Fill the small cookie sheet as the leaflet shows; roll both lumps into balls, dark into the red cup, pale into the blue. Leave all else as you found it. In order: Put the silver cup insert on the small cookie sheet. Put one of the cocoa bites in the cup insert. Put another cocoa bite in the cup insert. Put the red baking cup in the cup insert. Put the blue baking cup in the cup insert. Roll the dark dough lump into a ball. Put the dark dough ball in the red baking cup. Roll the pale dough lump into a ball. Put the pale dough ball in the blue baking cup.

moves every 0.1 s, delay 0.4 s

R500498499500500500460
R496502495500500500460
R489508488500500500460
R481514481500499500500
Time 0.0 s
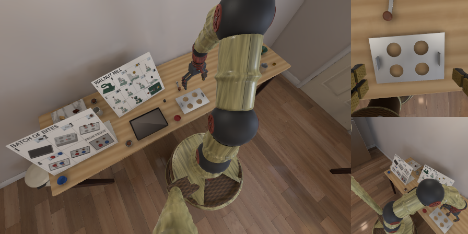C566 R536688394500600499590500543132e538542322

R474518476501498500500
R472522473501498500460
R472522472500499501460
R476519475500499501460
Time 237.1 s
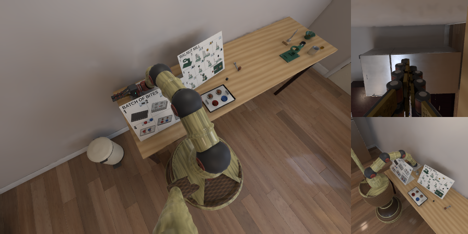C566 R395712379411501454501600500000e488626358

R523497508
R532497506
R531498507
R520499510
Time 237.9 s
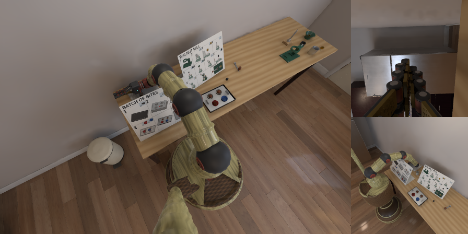C566 R400712386411501454501600500000e492628360

R485497495
R496497481
R505497471
R508498465
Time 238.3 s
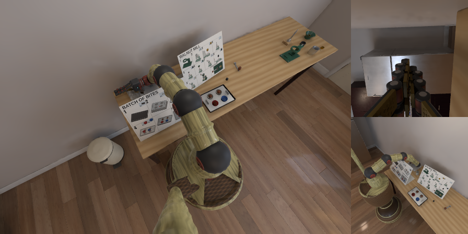C566 R397712392412501453501600500000e491633361

R505498466
R496499477
R487498492e488507498
R480499507
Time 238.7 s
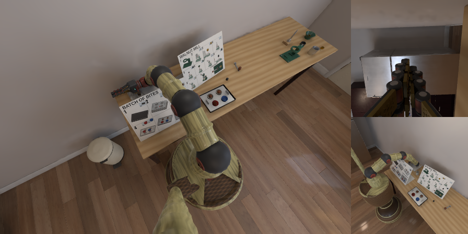C566 R394712388412501453501600500000e489630359

R479498518
R489498521
R502497518
R519497509
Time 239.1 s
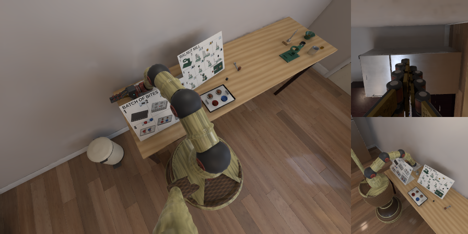C566 R393712377411501454501600500000e486625357

R531497500
R536497494
R534498495
R523499502
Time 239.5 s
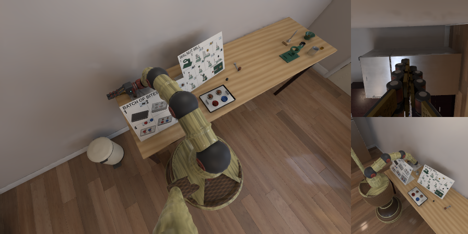C566 R388713384412501453501600500000e485632358

R512499510
R504499508
hold
hold
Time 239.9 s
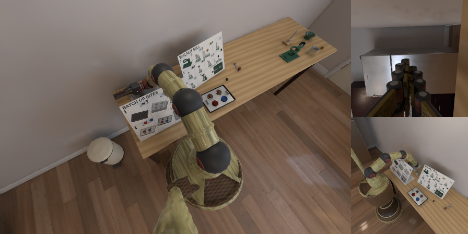C566 R400713384411501454501600500000e491627360

hold
hold
hold
hold
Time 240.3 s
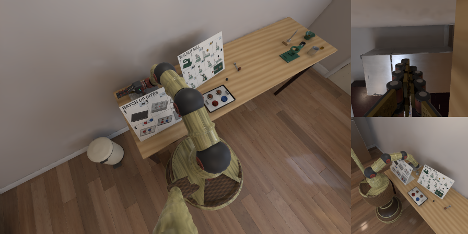C566 R403713386411501453501600500000e493628361

R502498501
hold
hold
R501498499
hold
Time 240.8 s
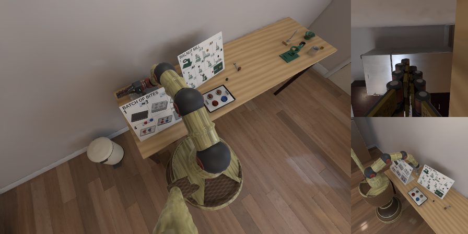C566 R403713386412501453500600500000e493628361

R497498505
R490498515
R485498517
R484498510
R487497494
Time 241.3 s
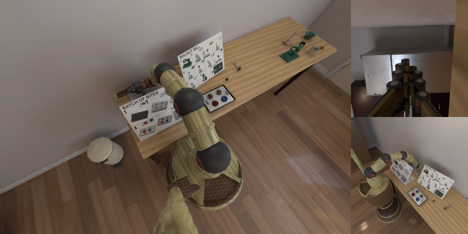C566 R403713387412500453500600500000e493628361

R492497476
R495497466
R494497464
R491498473
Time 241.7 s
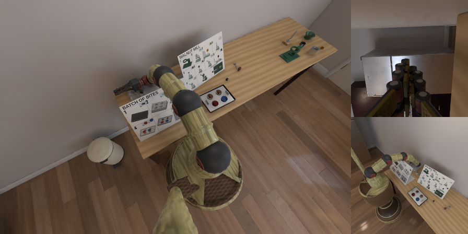C566 R397713392412501453501600500000e491634362

R487499489
R485499507
R485498522
R492497526
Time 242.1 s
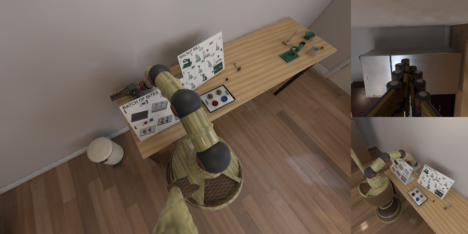C566 R393712379411501454501600500000e487627358

R503497521
R515497509
R525497495500501501500
R531498484
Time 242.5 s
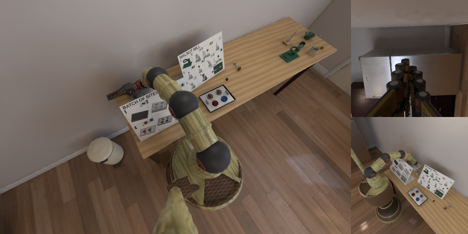C566 R387713382412501453501600500000e484631357

R532498481
R527498488
R519498500
R509498514
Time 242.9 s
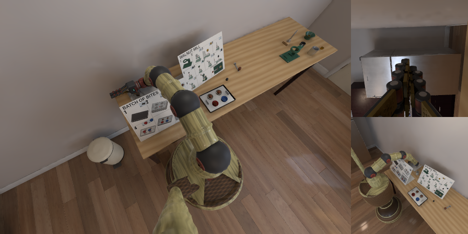C566 R394712385411501454501600500000e488631359

R500498525
R493498524
R489499514
R486498498
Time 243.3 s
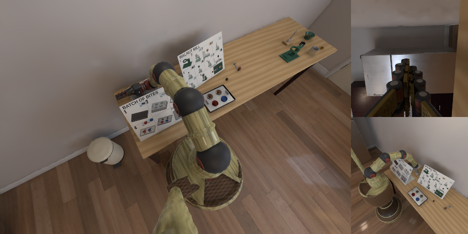C566 R403712383411501454501600500000e492625360

R484497481
R483497471
R482497469
R482498479
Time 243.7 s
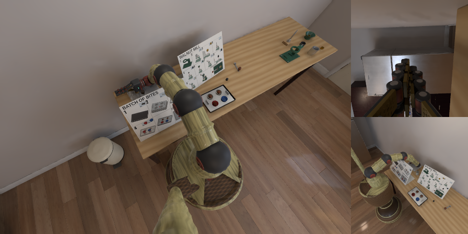C566 R400713391412500453500600500000e492631361

R484498495
R489498513
R495498526
R503498527
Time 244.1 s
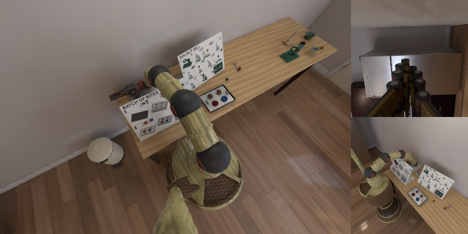C566 R391712380411501454501600500000e487628358

R511497520
R517497504
R521498485
R523498474
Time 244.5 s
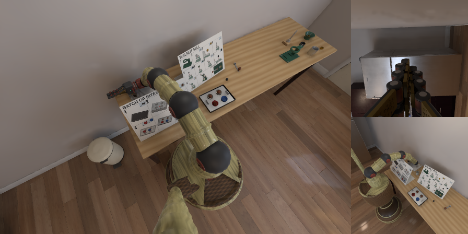C566 R387712385412501453500600500000e485632358

R523497471
R521498479
R518499494
R513499510
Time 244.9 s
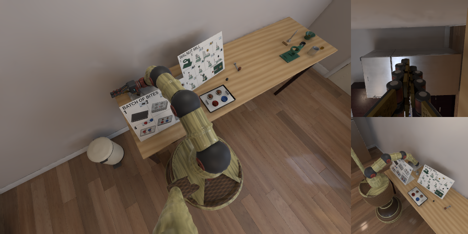C566 R394712386411500454500600500000e488631359

R509498523
R503498525
R496498518
R487498504
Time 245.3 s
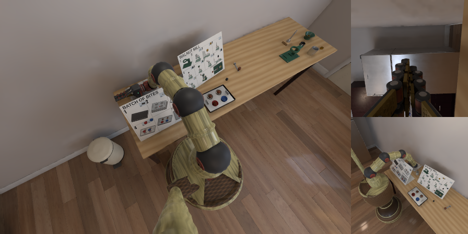C566 R402712381411500454500600500000e491624359

R479497489
R478497482
R485496486
R496496495
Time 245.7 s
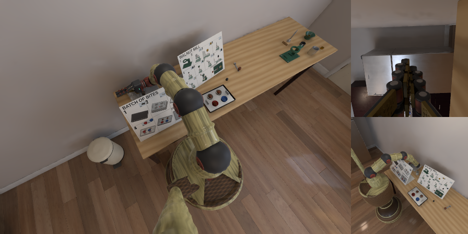C566 R401712389412500453500600500000e493629361

R505495502
R507494504
R505493502
R502490500
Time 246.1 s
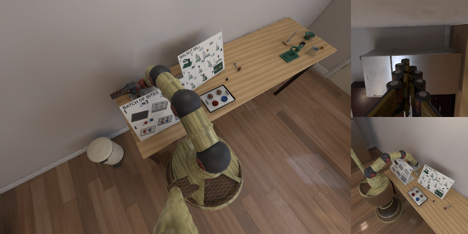C566 R393712384412500453500600500000e488629359

R501486499
R500486499
R501492499
hold
